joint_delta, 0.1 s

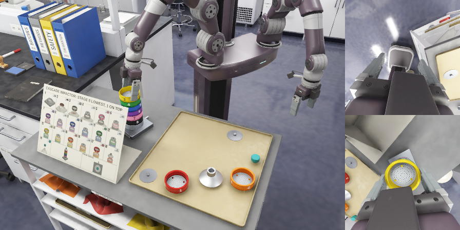R joints 90 14 19 105 -1 27 1, 56 -604 200, -1 -24 -97, -100 2 1, 90. L joints -21 32 23 90 0 35 21, 449 34 107, 0 0 -100, 0 -100 0, 94. Torso joints 710. Base. Camera 1050 -918 877, -70 36 -62, 49 87 -4

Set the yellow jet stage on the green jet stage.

R500502502500499497501504 B500500500
